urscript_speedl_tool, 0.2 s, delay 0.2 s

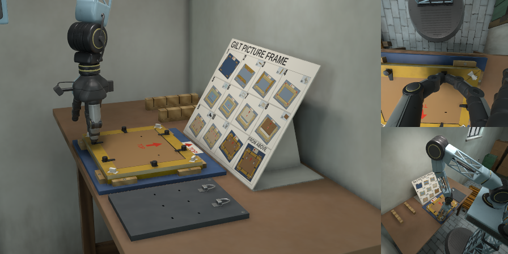R -282 480 1402, 0 100 0, -37 0 93, 0, tips 0 -10 176, 30 126 155, 0 9 176, -30 126 155. Base. Camera 538, 0 31 95, 100 0 0

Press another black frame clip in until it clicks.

speedl(in_tool([-0.174, 0.127, -0.049, 0.00, 0.00, 0.00]), a=5)
rq_move(255)
set_thumb([0.000, 0.000, 0.000])
set_index([0.000, 0.000, 0.000])
set_middle([0.000, 0.000, 0.000])
set_ring([0.000, 0.000, 0.000])
set_base([0.000, 0.000, 0.00])
